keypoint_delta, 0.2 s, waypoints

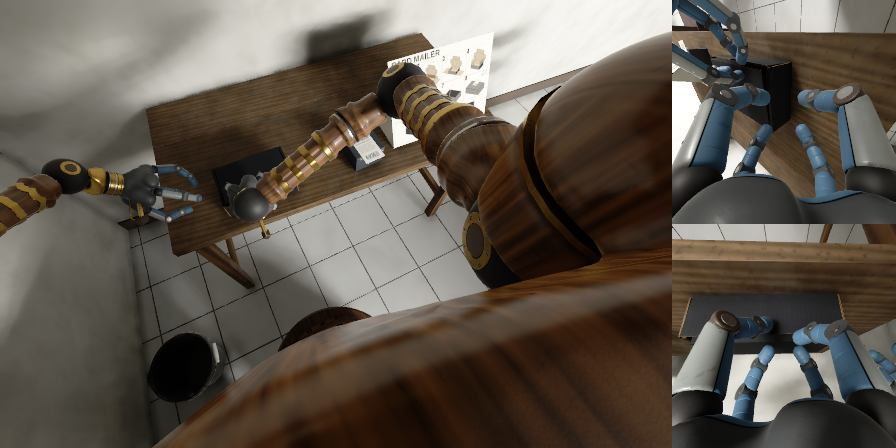R -274 796 470, -28 78 56, -86 -46 21, 49, tips 0 -35 179, 21 10 172, 1 34 179, -32 -1 178. L -455 761 447, 58 76 27, -20 46 -87, 62, tips 0 41 179, 41 0 179, 0 -41 179, -41 0 179. Base. Camera 1683, 0 91 42, 100 0 0

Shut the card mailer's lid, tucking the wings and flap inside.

R499513504513503497503503500t500500500i553469512m499501500r502499499 L500500501498503496500499503i500500500m500500500r501500500 B500500500
